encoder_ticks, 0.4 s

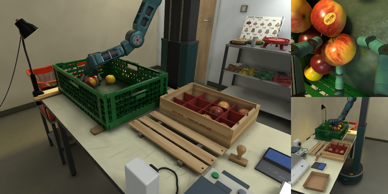R joints 19 20 55 -67 -83 -69, 413 -286 69, -5 -44 -90, 36 83 -43, 80, tips 0 -48 152, 42 25 152, -42 24 152. Torso joints 765. Base. Camera 893 797 532, -59 -67 -45, -75 67 0
2261,2274,2668,1289,1108,1265,80,0,-48,152,42,25,152,-42,24,152,765,0,0,2048

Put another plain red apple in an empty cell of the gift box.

2260,2273,2671,1290,1108,1263,71,0,-43,152,38,22,152,-38,22,152,765,0,0,2048
